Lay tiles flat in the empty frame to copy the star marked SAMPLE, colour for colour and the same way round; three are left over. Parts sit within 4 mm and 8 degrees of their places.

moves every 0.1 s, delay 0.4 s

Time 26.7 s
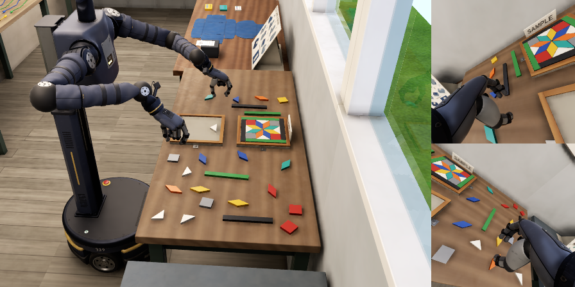C536 R465737575499600501597501477037t515521624i524573625m506573625r490540566l478539559e369680543 L507753707500600500401500485042t515482624i524425625m506425625r490460566l478461559e443714774

R508534505499503500500 L510496554499517500500
R505522503 L508497544499515500500
R504512501 L506499531500511500500
R502507500 L504501520500507499500
L502501511500504499500
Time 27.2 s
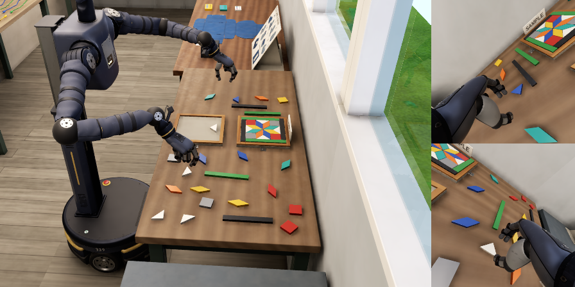C536 R472763579499600500595501470037t515521624i524573625m506573625r490540566l478539559e377709549 L513749738500600500402500520042t515482624i524425625m506425625r490460566l478461559e429706797

R500502500 L501501506
L500501502
hold
hold
hold
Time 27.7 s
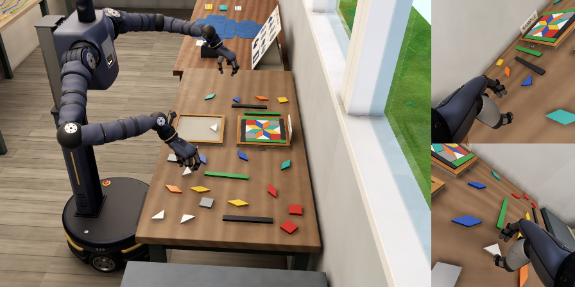C536 R473766579500600500595500470037t515521624i524573625m506573625r490540566l478539559e378712550 L515748749501600500405501532042t515482624i524425625m506425625r490460566l478461559e425704801

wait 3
R500507500
R500513500
R500516501
R501515500
R501511500500500499500
R500507500
